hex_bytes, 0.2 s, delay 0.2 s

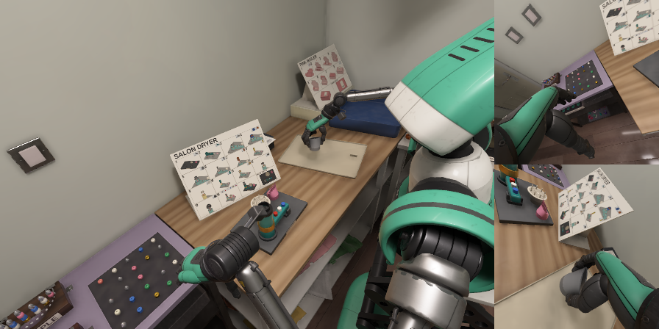R 219 674 1012, 0 100 1, -100 0 -2, 43, tips 14 17 124, 24 75 125, 6 75 125, -10 42 57, -22 41 52. L -150 521 294, 0 100 0, 85 0 -52, 96, tips 15 12 123, 21 -106 124, 4 -106 125, -13 -107 122, -28 -104 102. Base. Camera 799, -9 59 80, 99 15 0

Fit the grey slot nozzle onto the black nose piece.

9C997D7668047EB6DBB4A800800800800800800800800800800800800800800800800800800800800800000800800800800800800800800800800800800800800800800800800
